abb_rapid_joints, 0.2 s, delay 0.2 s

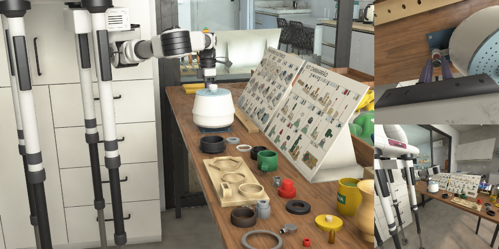R joints 85 100 -88 137 -82 84 -111, 554 -89 99, 0 0 -100, -30 -95 0, 21. Torso joints 610. Base. Camera -273 -1662 527, 40 87 -29, 90 -43 -3
MoveAbsJ [85.2,100.4,-88.1,137.4,-81.7,83.6,-110.6], vmax, fine, tool0;
g_MoveTo 20.8;
Set_torso [610.2];
Set_base [0.0,0.0,0.0];

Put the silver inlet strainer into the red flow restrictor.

MoveAbsJ [85.3,99.7,-89.3,137.9,-82.7,82.8,-109.7], vmax, fine, tool0;
g_MoveTo 11.3;
Set_base [-0.2,0.0,0.0];
